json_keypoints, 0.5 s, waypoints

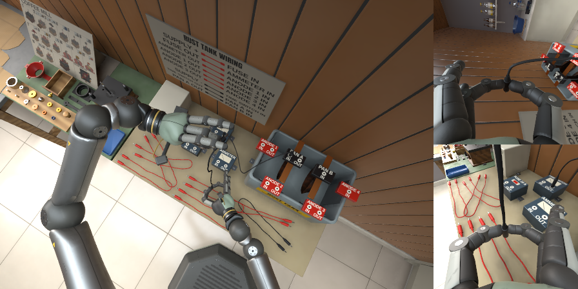R 513 279 864, 44 76 -48, 87 -50 0, 5, tips 0 -13 128, 23 84 143, 0 10 130, -23 84 143. L 567 267 1377, 17 -98 -9, -2 9 -100, 5, tips 0 14 129, 23 -77 145, 0 -9 131, -23 -78 145. Base. Camera 419 193 1969, 23 13 -96, 48 -88 -1
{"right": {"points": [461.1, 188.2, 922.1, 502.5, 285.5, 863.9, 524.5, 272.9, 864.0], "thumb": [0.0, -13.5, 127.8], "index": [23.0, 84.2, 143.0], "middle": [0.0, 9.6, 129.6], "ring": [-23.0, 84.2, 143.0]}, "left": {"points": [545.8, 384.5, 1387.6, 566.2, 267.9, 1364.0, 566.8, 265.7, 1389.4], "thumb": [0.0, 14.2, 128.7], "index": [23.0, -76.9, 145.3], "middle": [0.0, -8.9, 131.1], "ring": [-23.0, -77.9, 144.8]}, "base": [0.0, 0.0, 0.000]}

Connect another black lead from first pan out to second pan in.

{"right": {"points": [459.2, 183.7, 923.8, 502.9, 279.7, 865.8, 520.3, 269.8, 865.9], "thumb": [0.0, -2.2, 122.1], "index": [23.0, 88.6, 140.0], "middle": [0.0, -8.4, 118.4], "ring": [-23.0, 88.5, 140.1]}, "left": {"points": [543.6, 377.0, 1390.9, 564.0, 260.3, 1369.5, 564.5, 258.4, 1389.4], "thumb": [0.0, 8.4, 125.0], "index": [23.0, -77.0, 145.2], "middle": [0.0, -0.7, 126.8], "ring": [-23.0, -77.4, 145.0]}, "base": [-8.3, -122.5, 0.141]}
